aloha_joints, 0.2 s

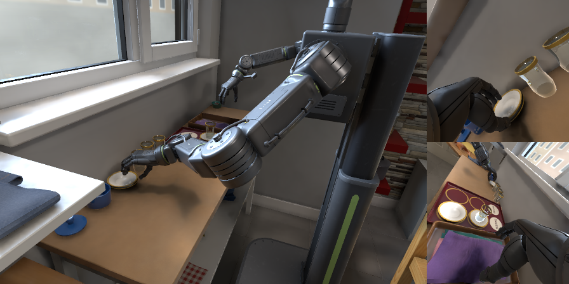R joints 76 85 -93 110 108 -44 -43, 436 -332 151, 0 0 -100, 57 82 0, 70, tips 13 -2 105, 20 80 106, 6 81 105, -8 34 55, -18 33 50. L joints 40 53 -75 102 -14 -60 98, 568 278 50, 44 11 -89, -86 -23 -45, 35, tips 13 -16 104, 18 -63 105, 4 -64 105, -10 -64 102, -23 -65 91. Torso joints 745. Base. Camera 107 874 514, 28 -86 -43, -94 -34 5
[0.707, 0.933, -1.306, 1.772, -0.245, -1.039, 1.702, 0.44, 0.013, -0.016, 0.104, 0.018, -0.063, 0.105, 0.004, -0.064, 0.105, -0.010, -0.064, 0.102, -0.023, -0.065, 0.091, 1.333, 1.483, -1.628, 1.914, 1.888, -0.766, -0.748, 0.87, 0.013, -0.002, 0.105, 0.020, 0.080, 0.106, 0.006, 0.081, 0.105, -0.008, 0.034, 0.055, -0.018, 0.033, 0.050, 0.745, 0.000, 0.000, 0.000]

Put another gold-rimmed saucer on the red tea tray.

[0.700, 0.926, -1.307, 1.758, -0.256, -1.032, 1.710, 0.44, 0.012, -0.015, 0.104, 0.018, -0.063, 0.105, 0.004, -0.064, 0.105, -0.010, -0.064, 0.102, -0.023, -0.065, 0.091, 1.333, 1.483, -1.628, 1.914, 1.888, -0.766, -0.748, 0.86, 0.013, -0.002, 0.105, 0.020, 0.080, 0.106, 0.006, 0.080, 0.105, -0.008, 0.034, 0.055, -0.018, 0.033, 0.050, 0.745, 0.000, 0.000, 0.000]
